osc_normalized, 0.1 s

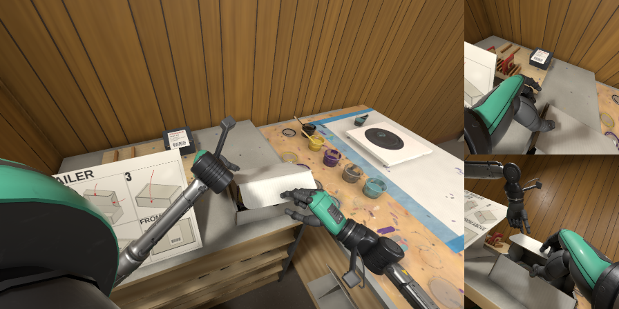R 434 71 134, 14 84 -53, 26 48 84, 19, tips 15 23 124, 15 71 125, 6 43 74, -10 40 66, -22 39 60. L 445 276 184, 68 -15 -72, -8 -99 13, 51, tips 15 -1 124, 15 -92 125, 6 -43 74, -10 -40 66, -21 -39 60. Base. Head 29 40. Camera 92 41 603, 64 37 -67, 48 -88 -2

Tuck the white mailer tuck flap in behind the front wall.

[0.000, 0.000, 0.000, 0.000, 0.000, 0.000, 0.63, 0.000, 0.000, 0.000, 0.000, 0.000, 0.000, 0.000, 0.000, 0.000, 0.000, 0.000, 0.000, 0.000, 0.000, 0.000, 0.059, -0.017, -0.017, -0.031, 0.061, -0.078, -0.07, 0.000, 0.000, 0.000, 0.000, 0.000, 0.000, 0.000, 0.000, 0.000, 0.000, 0.000, 0.000, 0.000, 0.000, 0.000, 0.000, 0.000, 0.000, 0.000, 0.000]
